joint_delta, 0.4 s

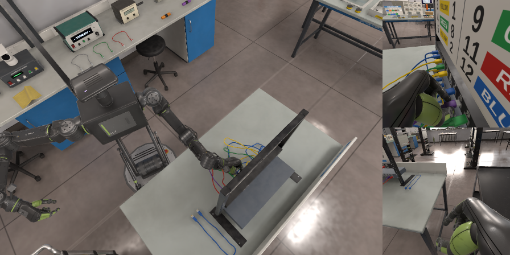R joints 85 108 -82 103 137 -66 -11, 329 -421 286, -12 63 -77, 98 18 -1, 15, tips 15 26 124, 15 67 125, 7 44 74, -10 40 66, -21 39 60. L joints 39 18 0 89 -29 -99 100, 583 463 203, 58 19 -79, 29 -96 -1, 2, tips 14 -34 124, 16 -57 126, 7 -45 63, -10 -43 56, -22 -41 51. Torso joints 447. Base. Camera 807 138 1322, -47 17 -87, 44 90 -6

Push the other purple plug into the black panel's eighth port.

R500500500500500500500499t500500500i500500500m500500500r500500500l501500500 L502499500495500504502498t503483494i503518493m500500500r500500500l501500501 B500500500
